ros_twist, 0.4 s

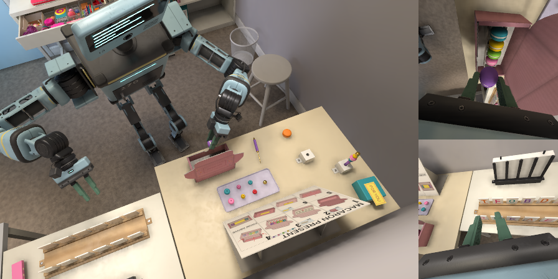R 531 -380 961, 73 1 -68, 0 -100 -2, 28. L 572 91 871, 10 -54 -84, 90 -31 30, 36. Base. Camera 983 -141 1752, -42 23 -87, 57 82 -6

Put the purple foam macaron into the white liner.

right_twist: {linear: {x: 0.000, y: 0.000, z: 0.000}, angular: {x: 0.00, y: 0.00, z: 0.00}}
right_gripper: {position: 0.028}
left_twist: {linear: {x: 0.024, y: -0.166, z: -0.070}, angular: {x: -0.09, y: 0.42, z: 0.10}}
left_gripper: {position: 0.036}
cmd_vel: {linear: {x: 0.000, y: 0.000}, angular: {z: 0.000}}
